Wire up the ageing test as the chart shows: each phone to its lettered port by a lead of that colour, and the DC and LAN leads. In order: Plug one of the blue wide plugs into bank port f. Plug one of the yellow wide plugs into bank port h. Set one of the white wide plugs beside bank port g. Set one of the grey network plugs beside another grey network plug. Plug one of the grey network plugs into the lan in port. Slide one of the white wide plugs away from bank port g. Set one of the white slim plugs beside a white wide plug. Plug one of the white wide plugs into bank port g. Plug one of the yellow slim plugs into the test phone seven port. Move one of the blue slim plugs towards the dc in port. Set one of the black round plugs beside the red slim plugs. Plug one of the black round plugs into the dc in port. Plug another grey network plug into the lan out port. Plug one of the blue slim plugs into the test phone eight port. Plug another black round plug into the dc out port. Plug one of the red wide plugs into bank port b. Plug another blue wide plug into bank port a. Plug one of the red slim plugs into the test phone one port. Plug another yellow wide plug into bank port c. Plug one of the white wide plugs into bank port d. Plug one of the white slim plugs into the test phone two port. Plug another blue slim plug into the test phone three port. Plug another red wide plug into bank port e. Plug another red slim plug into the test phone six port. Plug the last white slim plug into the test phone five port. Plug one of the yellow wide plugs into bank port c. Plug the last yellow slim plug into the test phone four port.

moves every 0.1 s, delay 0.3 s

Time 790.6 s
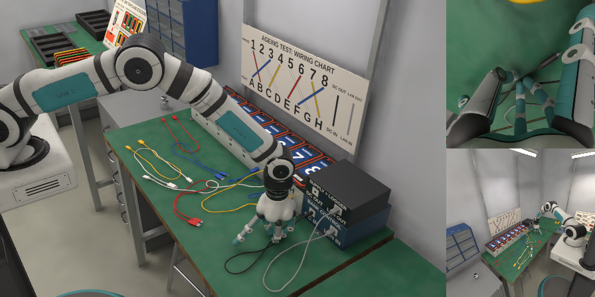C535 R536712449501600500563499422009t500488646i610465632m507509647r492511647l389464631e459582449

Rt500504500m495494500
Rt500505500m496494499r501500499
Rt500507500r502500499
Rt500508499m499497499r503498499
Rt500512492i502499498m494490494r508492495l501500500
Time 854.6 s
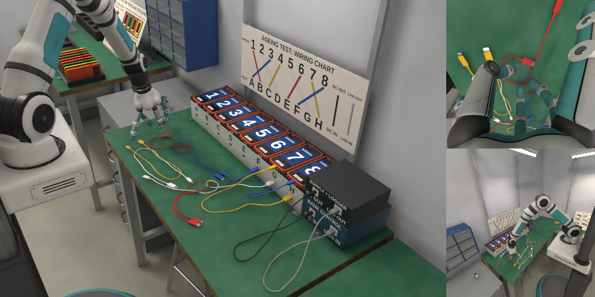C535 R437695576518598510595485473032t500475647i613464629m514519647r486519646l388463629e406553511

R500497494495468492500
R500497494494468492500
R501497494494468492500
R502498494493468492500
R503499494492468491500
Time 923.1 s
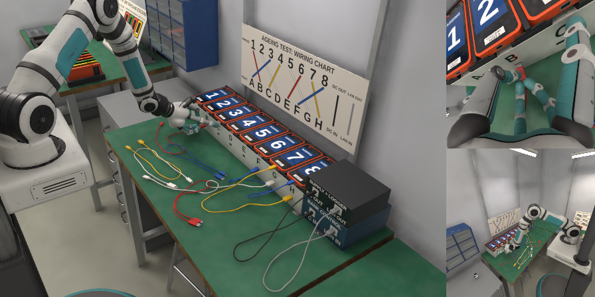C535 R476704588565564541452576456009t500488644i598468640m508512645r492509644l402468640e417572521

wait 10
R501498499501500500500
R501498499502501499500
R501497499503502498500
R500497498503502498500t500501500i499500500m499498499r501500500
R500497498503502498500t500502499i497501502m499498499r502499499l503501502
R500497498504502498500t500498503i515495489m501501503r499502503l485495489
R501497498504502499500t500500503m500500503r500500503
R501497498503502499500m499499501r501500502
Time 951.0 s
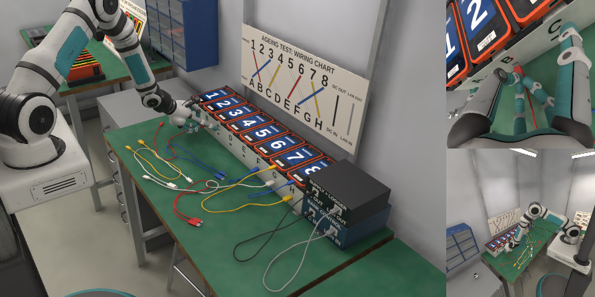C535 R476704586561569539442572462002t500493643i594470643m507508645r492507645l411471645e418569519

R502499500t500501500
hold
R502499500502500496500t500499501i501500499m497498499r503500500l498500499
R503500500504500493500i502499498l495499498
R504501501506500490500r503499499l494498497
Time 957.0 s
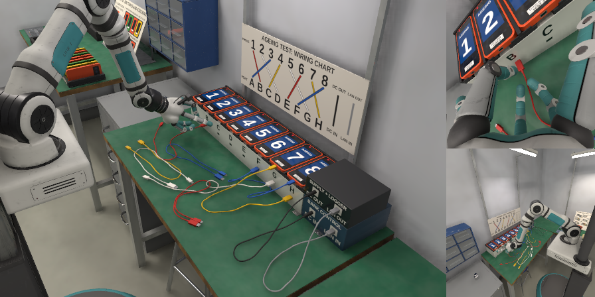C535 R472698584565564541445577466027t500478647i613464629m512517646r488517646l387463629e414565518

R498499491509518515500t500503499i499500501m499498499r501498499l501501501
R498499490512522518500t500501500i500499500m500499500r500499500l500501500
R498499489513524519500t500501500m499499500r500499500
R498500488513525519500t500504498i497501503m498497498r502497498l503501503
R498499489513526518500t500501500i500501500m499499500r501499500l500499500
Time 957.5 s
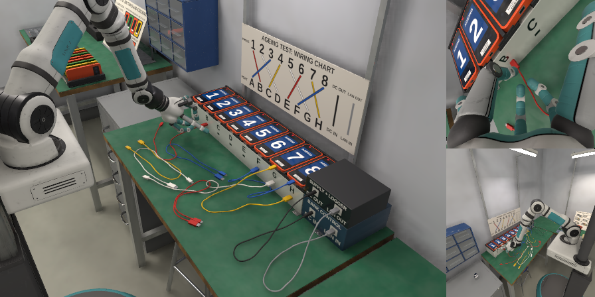C535 R471698581561571535428568487025t500480646i613464629m512517646r488517646l388464630e414563516

R498499488512526517500t500501500i500501500m499499500r501499500
R498500488511527516500t500498501i501500499m501501501r499502501
R498500488511527515500t500501501i502499498m499499501r501498501l499500499
R498500489510528514500t500502500i502499498m499499500r501499500
R497500488510528513500t500501500i503499497m500500501r500500501
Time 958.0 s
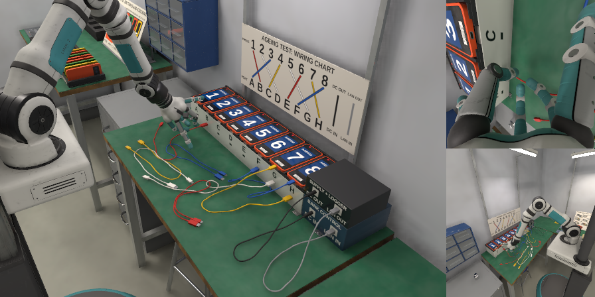C535 R470698575550582527416538539021t500482646i610465632m511515646r489515646l388463630e416559512

R498500488510528513500t500502500i502499498m499498500r501498500
R498500488509529513500t500503499i501499499m498498499r502498499l501500501
R498500488508530512500t500501500i502499498m499499500r501499500l500500499
R497501488508530511500t500501500m499499500r501499500l501500500
R498501487508530511500t500503498i499500500m498497498r502497498l502501502
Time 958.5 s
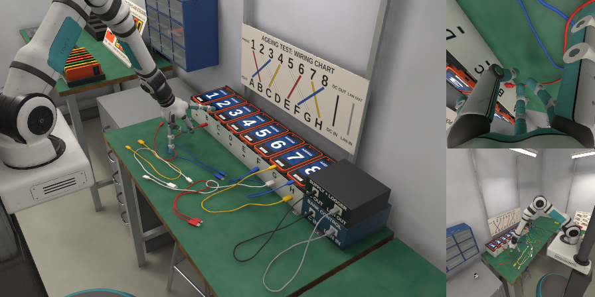C535 R468699569540589520444507582019t500483646i611464631m510514647r489514647l387463629e417557509

R498501487507531511500t500502500i500500499m499498500r501498500l499500499
R498500488506531511500m499499500r501499500l499500500
R498500488506531511500t500503499i501500500m498497499r502498499l503501503
R498500488505531511500t500500501i504499496m499499501r501499501l499500500
R498501488504532510500t500501500m500499500r500499500
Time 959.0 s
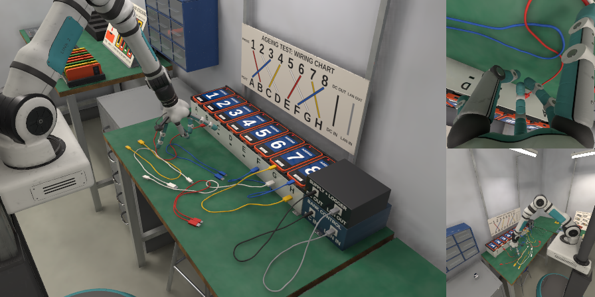C535 R467700563530595512498488599012t500486645i609464633m509512646r491512646l388464630e419556507

R498501489503532510500t500503498i499500501m498497498r502497498l501500501
R498501488502532511500t500501501i502500499m499498500r501498500l499499499
R498500488501532511500t500500501i501500500m499499500r501500500l499499499
R499501488500532510500t500502499i499500501m498498499r502498499l501500501
R499503489499530509500t500501500i501500499m499499500r501499500l499500499
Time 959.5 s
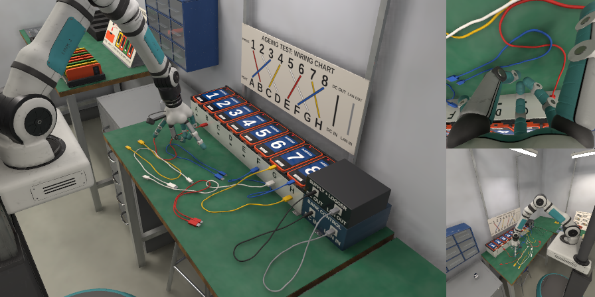C535 R466701558517598506557485581007t500489645i611464630m507509645r493509645l389464631e422556505

R499506490499525508500t500501500i501500499m499500500r501500500
R499512493499516506500t500503498i499500501m497498498r502498498l501500500
R499518496500507503500t500500501i501499499m499500501r501499501l498499498
R500520498t500501500m498499500r501499500l498499498
R501516498t500503499i499500501m497497498r503497498l500500499
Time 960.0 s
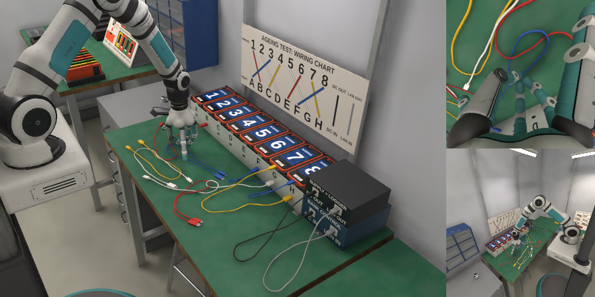C535 R465703552501600500592499540006t500490646i611464631m507508646r493509646l389464631e427558504

R506510495t500499501i501500499m499500500r501500500l498500498
R511504492
R516500489r501501501
R518500488i502499498
R518500487
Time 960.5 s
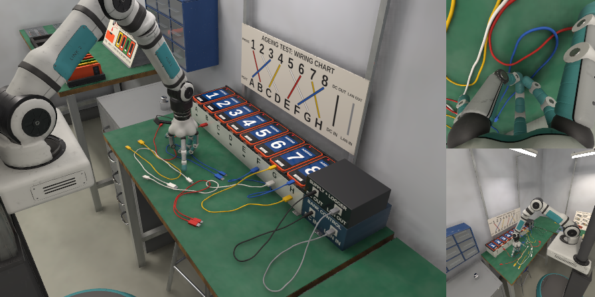C535 R466712551500600500593500537003t500491646i611464631m507507646r493507646l389464631e431564507

R518500487
R518499487i501500499m498502500
R516498488t500498500m499503500r500502500
R511492490m500503500
R507486491m500501500
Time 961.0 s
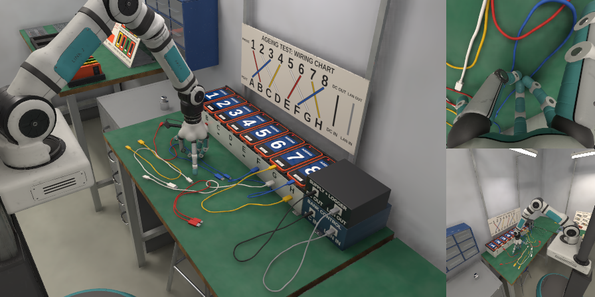C535 R476712545500600500593500537004t500490647i613463629m507507647r493507647l387464629e436565503

R509484487t500497500m501502500r499503500
R514485481t500498500r500502500
R519488475t500496500m502503500r498503500
R522491471t500499500m501501500r499501500
R523492470t500496500m502504500r497503500
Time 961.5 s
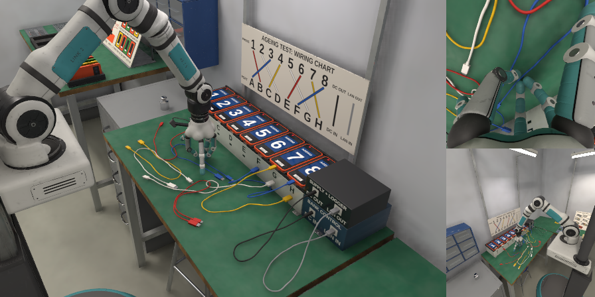C535 R482707539500600500593500537010t500487647i611464631m508510647r492510647l387464629e438562499

R524491471t500499500m501502500r499502500
R524491471t500496500m503504500r497504500
R522492471t500499500m501501500r499502500
R518493476t500496500m502503500r498503500
R514495482
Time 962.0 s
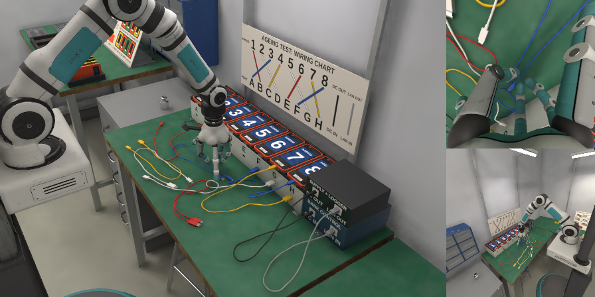C535 R495702524500600501593500537017t500483647i611464631m510514647r490513647l387464629e442559489

R507497490
Rm501501500
R500499499
hold
hold
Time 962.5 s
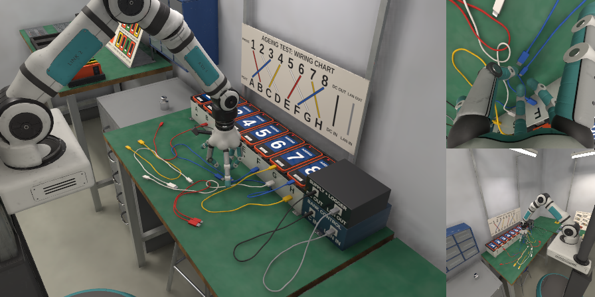C535 R502700515500600501593500537025t500479647i611464631m512516647r488516647l387464629e446558483

hold
R497502501500498500500
R494505502500495500500
R490510505500491500500
R488514507500488500500
R489516506500489500500
R491516504500492500500
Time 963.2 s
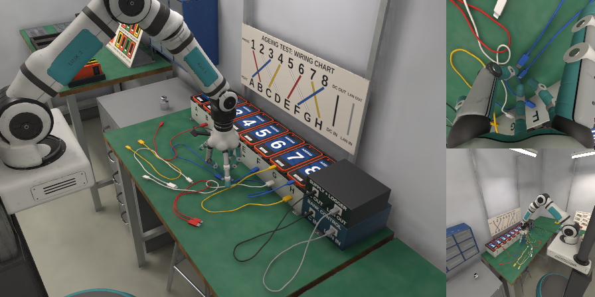C535 R501702515500600500591500542026t500479647i611464631m512517647r488517647l387464629e446559484

R495514502
R498511500501498500500
R500508499
R500505498
hold
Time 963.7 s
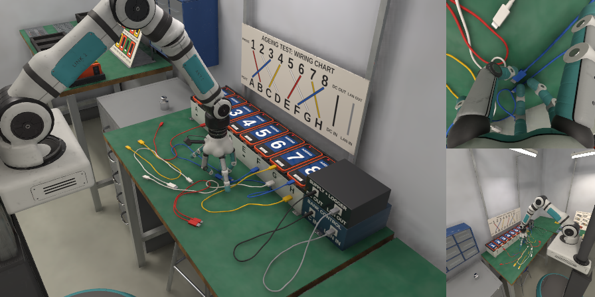C535 R496710518500600500584501555026t500479647i611464631m512517647r488517647l387464629e447563488

Rr498502501
Rr498503501
Rt500502500m499499500r499501501
Rt500505500m497497500r502498501
Rt500505500
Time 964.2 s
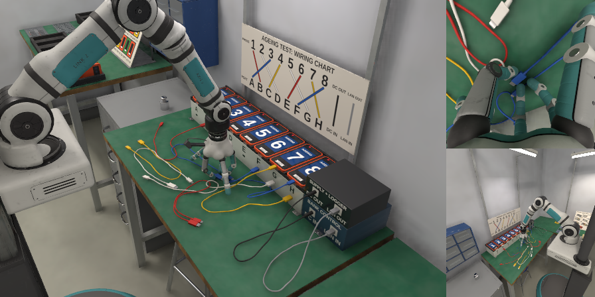C535 R497712518500600501583500555025t500479647i611464631m512517646r489515646l387464629e448564488

Rt500505500m497496500r502497501
Rm499500500r503496500
Rt500505498i501500499m497496498r502496498l501500501
Rt500513493i499500501m492490494r507490494l505501504
Rt500519488i496501504m489485490r510486489l506502505
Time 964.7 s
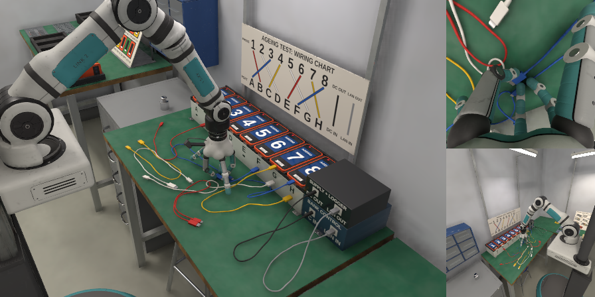C535 R497712519500600501583499555019t500484647i611464631m512516647r490514647l387464629e448564488

Rt500519488i494502505m490487491r510484489l506502505
R499501499t500515491i493502506m494491494r507487492l506502505
Rt500509495m497494497r504491495l506502505
Rm497494497l506502504
Rt500507496r504491495l506502504
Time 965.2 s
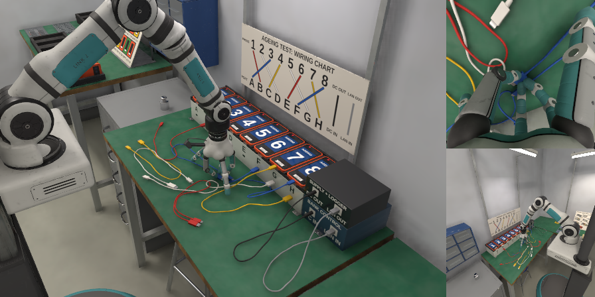C535 R497712518500600501583500555006t500491643i606465635m506510644r494511645l393465634e448564488

R499501499m496493496l505502503
R499497499t500509495m496492495r505490494l505502503
R498491500
R494477503500498499500t500511493m495491494r507489493l504501502
R491463506500496499500t500513492i499501501m494491494l504501502
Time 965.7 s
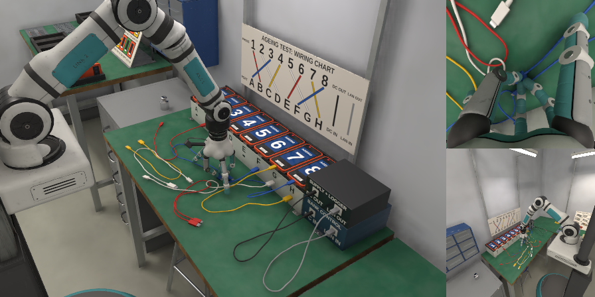C535 R497711518500600500583500555006t500491644i602466638m506510644r494511645l402468640e448564488

R487455510500495500500t500514491r508489492
R483454514500493501500t500515490i498501501m493490493r508488491l503501502
R480456519500490501500l503501502
R477458523500488500500
R475459525500486500500i496501503l502501501
